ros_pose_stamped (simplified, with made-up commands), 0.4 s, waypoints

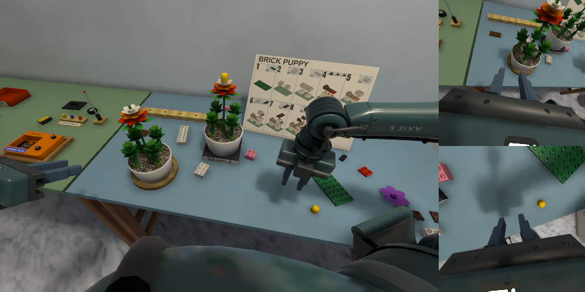R 302 -298 87, 0 0 -100, -68 -74 0, 28. L 449 203 181, 61 -51 -61, -64 -77 1, 30. Base. Head -19 45. Camera 106 -27 497, 67 -23 -71, -33 -94 0
right_pose: {position: {x: 0.3021, y: -0.2977, z: 0.0868}, orientation: {x: -0.932, y: 0.362, z: -0.001, w: 0.002}}
right_gripper: {position: 0.0283}
left_pose: {position: {x: 0.4494, y: 0.2029, z: 0.1807}, orientation: {x: 0.845, y: -0.303, z: 0.414, w: 0.154}}
left_gripper: {position: 0.0303}
base: {forward: 0.0000, left: 0.0000, turn_left: 0.000}
head: {pan: -0.334, tilt: 0.786}

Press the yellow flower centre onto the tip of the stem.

right_pose: {position: {x: 0.2470, y: -0.3620, z: 0.0493}, orientation: {x: -0.932, y: 0.363, z: 0.000, w: -0.001}}
left_pose: {position: {x: 0.4492, y: 0.2028, z: 0.1808}, orientation: {x: 0.845, y: -0.302, z: 0.414, w: 0.153}}
base: {forward: 0.0001, left: 0.0002, turn_left: 0.000}
